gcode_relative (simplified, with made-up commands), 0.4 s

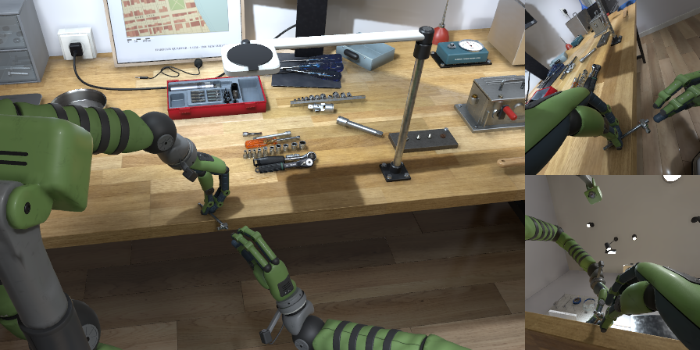R 423 131 790, 16 96 22, -10 -21 97, 26, tips 15 21 147, 23 62 144, 6 61 143. L 443 231 816, -8 2 -100, -96 26 8, 0, tips 15 -31 146, 22 -46 143, 6 -46 144. Camera -140 -351 1628, 60 45 -66, 60 -80 0

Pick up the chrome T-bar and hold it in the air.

T1 G91 G1 X0.8 Y9.1 Z0.8 A2.8 B10.8 C1.5 S26.1
